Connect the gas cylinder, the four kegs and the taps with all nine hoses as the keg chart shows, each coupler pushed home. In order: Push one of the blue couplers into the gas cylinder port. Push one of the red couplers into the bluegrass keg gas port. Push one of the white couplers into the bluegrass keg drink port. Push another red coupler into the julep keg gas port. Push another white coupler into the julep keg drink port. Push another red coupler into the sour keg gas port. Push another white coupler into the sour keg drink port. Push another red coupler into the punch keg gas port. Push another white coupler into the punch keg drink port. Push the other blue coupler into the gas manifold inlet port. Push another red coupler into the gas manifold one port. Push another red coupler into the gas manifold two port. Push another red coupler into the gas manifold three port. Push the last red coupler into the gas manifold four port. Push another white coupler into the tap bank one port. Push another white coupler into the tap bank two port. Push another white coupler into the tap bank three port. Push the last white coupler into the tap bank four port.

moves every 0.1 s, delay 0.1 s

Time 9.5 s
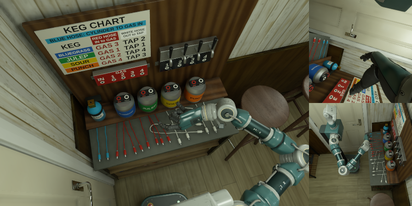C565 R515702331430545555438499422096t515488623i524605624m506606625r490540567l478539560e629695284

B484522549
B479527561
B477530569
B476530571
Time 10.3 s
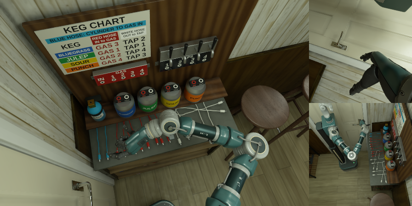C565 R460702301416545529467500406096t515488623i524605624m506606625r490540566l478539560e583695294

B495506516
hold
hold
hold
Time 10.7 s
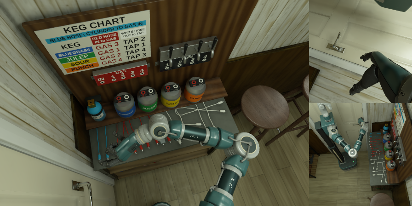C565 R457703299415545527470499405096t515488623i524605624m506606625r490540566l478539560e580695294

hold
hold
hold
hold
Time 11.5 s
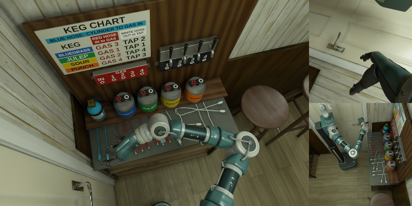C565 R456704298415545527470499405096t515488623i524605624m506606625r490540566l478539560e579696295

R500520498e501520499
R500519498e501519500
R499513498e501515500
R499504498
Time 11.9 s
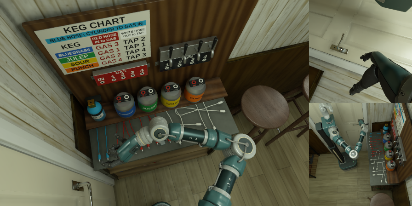C565 R456711298415545527470499405096t515488623i524605624m506606625r490540566l478539560e580704295

hold
hold
hold
hold
R495503499500504496500t500505501i500492501m500495500
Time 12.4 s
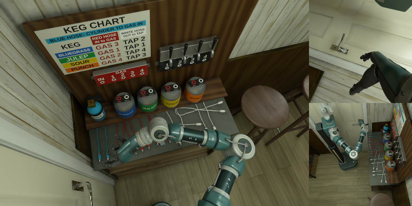C565 R456711298415545527470499405096t515488623i524605624m506606625r490540566l478539560e579704295

R491507499500508492500t500510501i500486501m500489500
R486510498499510489500t500511501i500486501m500488500
R484511499499512488500t500513500i500489500m500488500
R483512499499514487500t500512500i500489500m500488500
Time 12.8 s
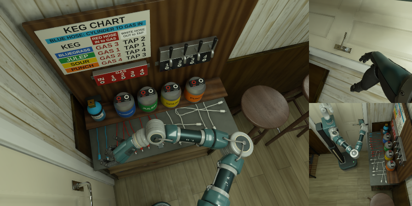C565 R452715299424555535460502409080t515498624i524591626m506595625r490540566l478539560e574700298

R484513499499514486500t500513500i500489500m500488500
R484513499498514486500t500513500i500489500m500488500
R483513500498514486500t500512500i500488500m500488500
R483514500497514486500t500510500i500488500m500488500
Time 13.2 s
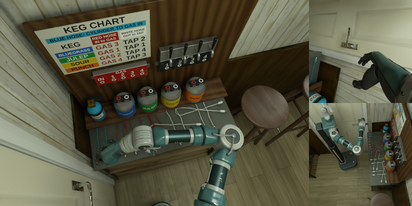C565 R446721300447570548442511419046t515516624i524576626m506578625r490540566l478539560e563695304

R482515500497515487500t500509500i500494500m501489500
R482516500497515487500t500508500i500496500m501495500
R482517501497514487500t500503500m500496500
R482518501496514487500m500499500
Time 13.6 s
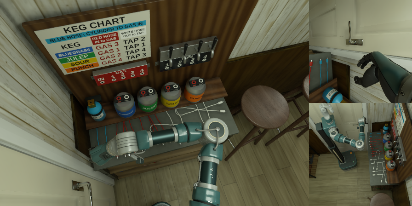C565 R440728301468579552430518431029t515525624i524568626m507569625r490540566l478539560e547691308

R482518501495514488500t500504499i500497499m500496499r500500499l501500499
R482520502495515488500t500502500i500500499m500499500l501500500
R482522503494515488500t500501500
R481525503493515490500i500501500m500501500
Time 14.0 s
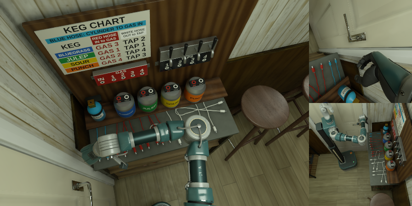C565 R434736303494586550421526444024t515527624i524566625m506566625r490540566l479539559e531691309

R480527503491514491500m500501500
R481530504490514493500
R482531505488514496500
R484534505486513500500
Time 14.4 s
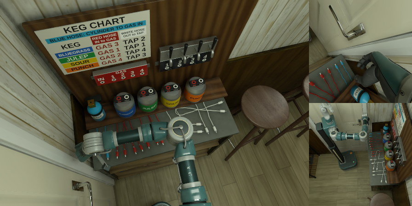C565 R427748305513592537414529457026t515526624i524567625m506567625r490540566l479539560e519696308

R486535505486512504500
R488539505485511506500
R488542506485510506500
R489548507486510506500e497533492
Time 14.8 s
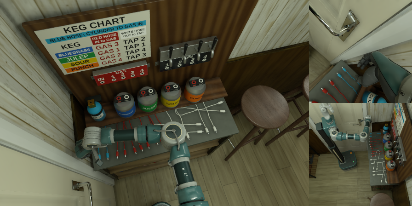C565 R421764307513598514407517467026t515526624i524567625m506567625r490540566l479539560e517709306

R489552507488509506500
R492554506490508505500
R493554505491506504500
R495553505493505504500
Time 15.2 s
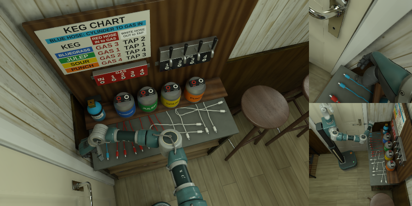C565 R417788309506600494403504478026t515526624i524567625m506567625r490540566l479539560e515723301

R496551504495504503500
R497543503
R498533502499501501500
R499518501
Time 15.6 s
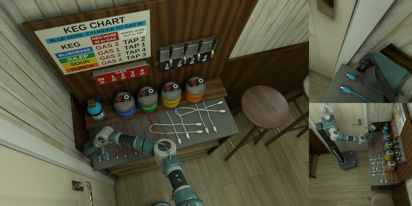C565 R416806311503599488402501481026t515526624i524567625m506567625r490540566l479539560e509733294

hold
hold
hold
hold
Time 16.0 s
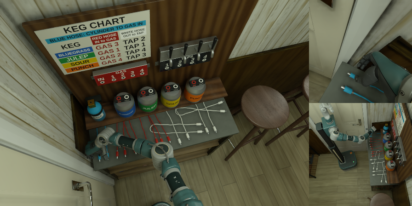C565 R416808311502599488402500481026t515526624i524567625m506567625r490540566l479539560e508734294

hold
R500499498
hold
R500499498
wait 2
R501508499
R502518500
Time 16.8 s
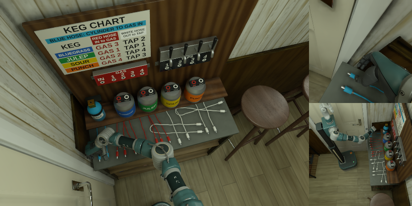C565 R416810311503599488402500481026t515526624i524567625m506567625r490540566l479539560e508734293

R502526500
R501525501
R501522500
R500516499
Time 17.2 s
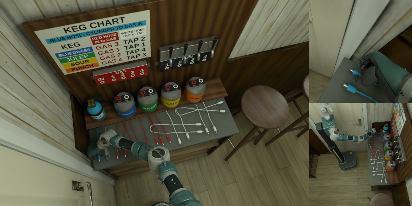C565 R416819312503599488402500481026t515526624i524567625m506567625r490540566l479539560e503738289

R500509498
hold
hold
Rt500502500i500499500m500499501
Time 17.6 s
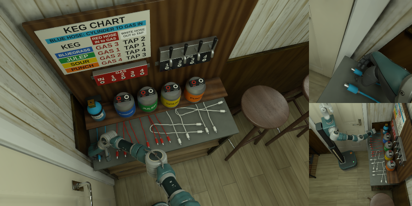C565 R416821312502599488402500481025t515526624i524567625m506566624r490540566l479539560e502739287

R501502499t500504500i500496500m500497501
hold
R502502499t500505500i500496500m500496501
Rt500504500i500496500m500496500
Rt500504500i500496500m500496500
